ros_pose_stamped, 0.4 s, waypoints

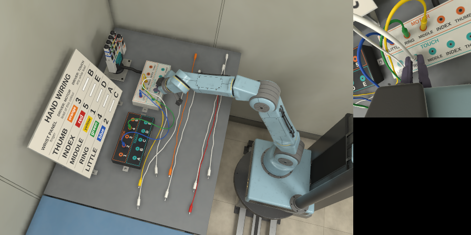R 705 -101 76, 63 -14 -77, -22 -98 0, 10. Base. Camera 468 594 1296, 9 -43 -90, -97 -23 1
pose: {position: {x: 0.7055, y: -0.1013, z: 0.0759}, orientation: {x: 0.934, y: -0.102, z: 0.340, w: 0.036}}
gripper: {position: 0.0098}
base: {forward: 0.0000, left: 0.0000, turn_left: 0.000}

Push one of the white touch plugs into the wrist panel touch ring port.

pose: {position: {x: 0.7053, y: -0.1015, z: 0.0703}, orientation: {x: 0.934, y: -0.102, z: 0.340, w: 0.036}}
gripper: {position: 0.0000}
